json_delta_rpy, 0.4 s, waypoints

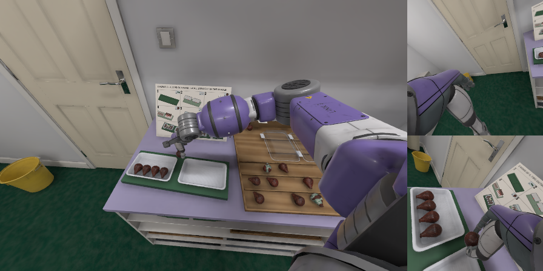R 531 -192 886, -7 1 -100, 99 -7 -7, 19, tips 15 23 124, 15 69 125, 7 45 63, -10 42 56. L 349 470 1181, 0 0 -100, -100 0 0, 96, tips 15 12 123, 21 -106 124, 4 -106 125, -13 -107 122. Base. Head -34 42. Camera 139 -47 1359, 61 -42 -68, -56 -83 0

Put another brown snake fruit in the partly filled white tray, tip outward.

{"right": {"position": {"x": 62.9, "y": 79.5, "z": -1.8}, "rotation": {"roll": 0.1, "pitch": -0.2, "yaw": 3.1}, "grip": 0.04, "thumb": {"thumb_x": -0.1, "thumb_y": 9.9, "thumb_z": -2.0}, "index": {"index_x": 0.9, "index_y": -9.9, "index_z": -2.5}, "middle": {"middle_x": 0.0, "middle_y": 0.0, "middle_z": -0.1}, "ring": {"ring_x": 0.0, "ring_y": -0.8, "ring_z": 0.4}}, "left": {"position": {"x": 0.1, "y": 0.2, "z": -0.4}, "rotation": {"roll": -0.1, "pitch": 0.0, "yaw": 0.0}}, "head": {"pan": 0.1, "tilt": 0.0}}
